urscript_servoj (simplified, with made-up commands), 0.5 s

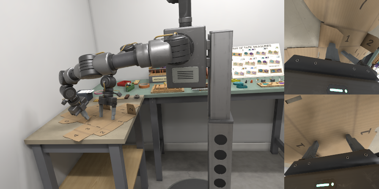R joints 85 -2 -106 79 -59 -5 99, 524 69 897, 9 25 -96, -94 33 0, 90. L joints 85 9 -110 44 -62 35 -67, 636 112 908, -14 -40 -91, -29 -86 42, 0. Torso joints 795. Base. Camera -29 1085 1365, 28 -91 -30, -96 -27 -10
right: servoj([1.4799, -0.0294, -1.8448, 1.3786, -1.0230, -0.0827, 1.7358])
right: rq_move(47)
left: servoj([1.4839, 0.1547, -1.9257, 0.7658, -1.0885, 0.6092, -1.1759])
left: rq_move(255)
set_torso([0.795])
set_base([0.000, 0.000, 0.0000])

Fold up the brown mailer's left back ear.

right: servoj([1.4634, -0.0360, -1.8569, 1.3559, -1.0117, -0.0809, 1.7182])
right: rq_move(46)
left: servoj([1.4978, 0.1543, -1.9254, 0.7681, -1.0981, 0.6187, -1.1734])
set_base([0.000, 0.000, 0.0003])
